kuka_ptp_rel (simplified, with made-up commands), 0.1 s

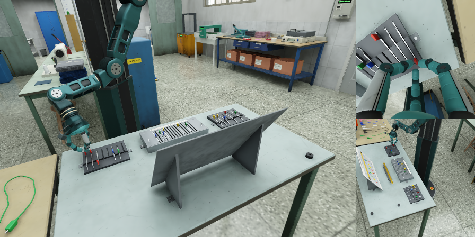R joints 118 25 59 39 -92 79, -58 -404 877, 0 1 -100, -95 31 0, 15, tips 0 -15 152, 14 8 152, -14 8 153. Torso joints 828. Base. Camera 568 -937 1375, -28 83 -48, 96 28 -6

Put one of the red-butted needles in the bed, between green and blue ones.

PTP_REL {A1 0.11, A2 0.44, A3 -1.79, A4 0.00, A5 0.97, A6 -0.93}
GRIP(14.8)
